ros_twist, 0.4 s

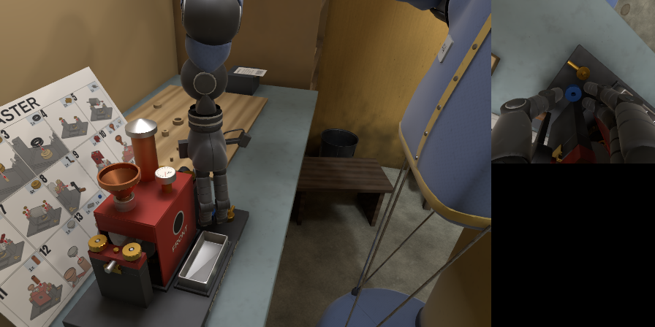R 575 167 843, -1 7 -100, -47 88 7, 35, tips 0 -30 177, 15 28 178, -15 28 178. Camera 420 673 1293, 13 -83 -55, -98 -18 3

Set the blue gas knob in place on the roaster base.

twist: {linear: {x: 0.000, y: 0.000, z: 0.000}, angular: {x: 0.00, y: 0.00, z: 0.00}}
gripper: {position: 0.024}
thumb: {thumb_x: 0.000, thumb_y: 0.012, thumb_z: -0.001}
index: {index_x: 0.000, index_y: -0.016, index_z: 0.000}
middle: {middle_x: 0.000, middle_y: -0.012, middle_z: 0.000}
